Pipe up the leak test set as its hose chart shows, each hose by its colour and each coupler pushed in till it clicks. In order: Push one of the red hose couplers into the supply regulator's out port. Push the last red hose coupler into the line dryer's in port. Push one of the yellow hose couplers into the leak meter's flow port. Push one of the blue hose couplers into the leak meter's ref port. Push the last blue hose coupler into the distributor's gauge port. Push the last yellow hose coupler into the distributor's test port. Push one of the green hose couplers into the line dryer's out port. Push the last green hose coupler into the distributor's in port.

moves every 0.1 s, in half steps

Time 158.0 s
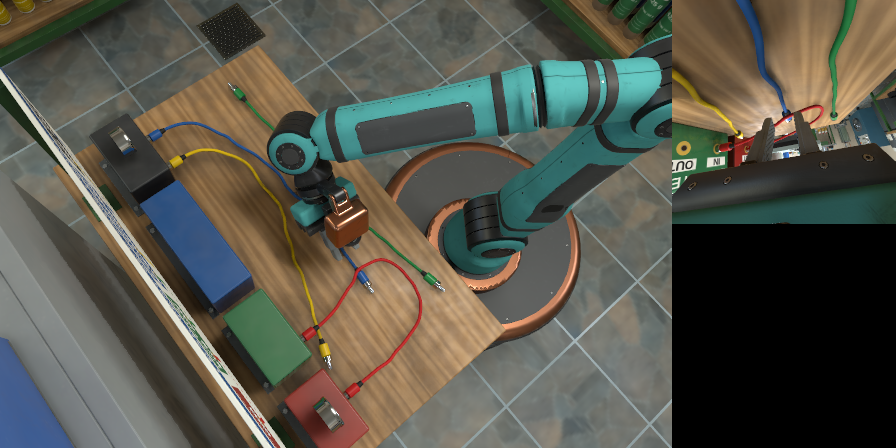C570 R523739319542571443580500559028

R508522497
R509530495
R509530495
R508524497
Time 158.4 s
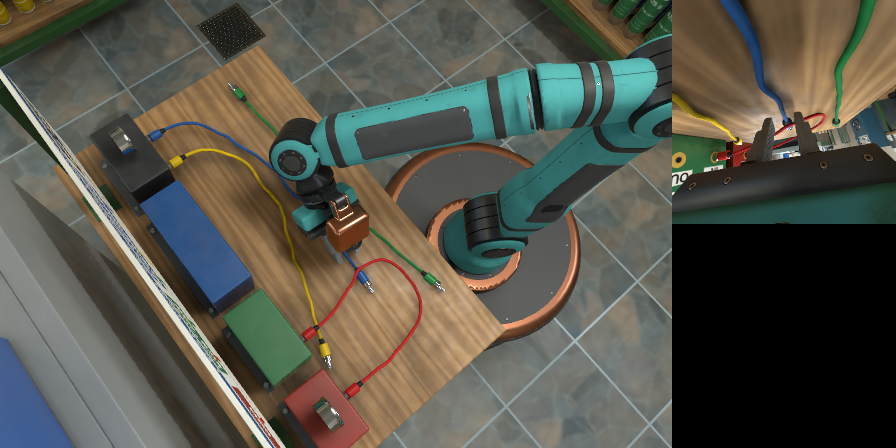C570 R524743318542571443580500559028

R506514499
hold
hold
R502498500500500500486
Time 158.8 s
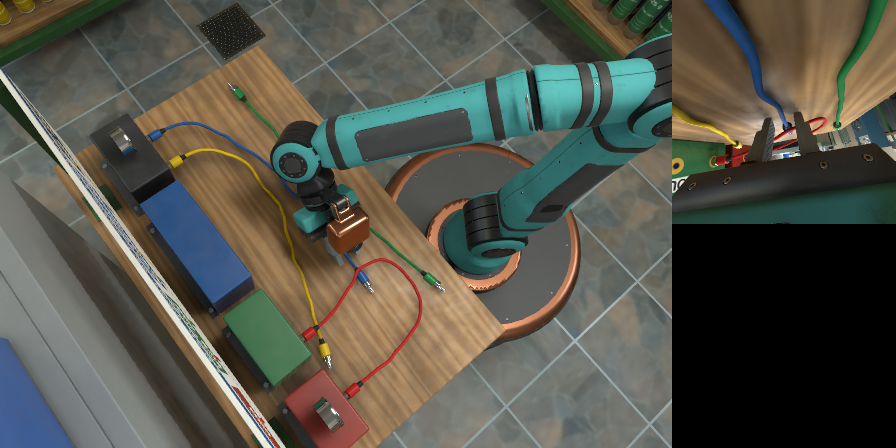C570 R525745318542571443580500559028

R502498500
hold
hold
R502498500500500500486
